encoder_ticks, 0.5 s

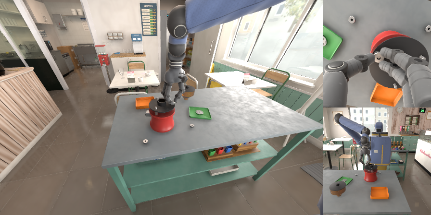R joints 143 29 -127 116 -64 37 62, 656 -144 1027, 0 0 -100, -32 95 0, 9, tips 0 -16 176, 15 15 178, -15 15 177. Torso joints 503. Camera 143 -15 1336, 82 -10 -57, -12 -99 0
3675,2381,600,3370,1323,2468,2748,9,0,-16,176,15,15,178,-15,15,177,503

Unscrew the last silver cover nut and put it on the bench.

3708,2354,545,3373,1386,2481,2128,0,0,-14,175,15,13,177,-15,15,177,502
